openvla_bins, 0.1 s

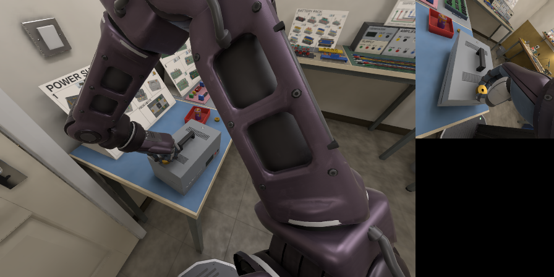R -118 55 436, 0 70 71, 90 -32 31, 16, tips 13 25 104, 21 54 106, 4 54 105, -9 36 47, -18 35 43. Base. Head -31 46. Camera 482, 0 -70 -72

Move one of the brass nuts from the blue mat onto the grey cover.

128 128 129 128 113 112 7 127 122 130 129 132 129 128 132 129 128 128 128 128 128 128 128 128 128 128 128
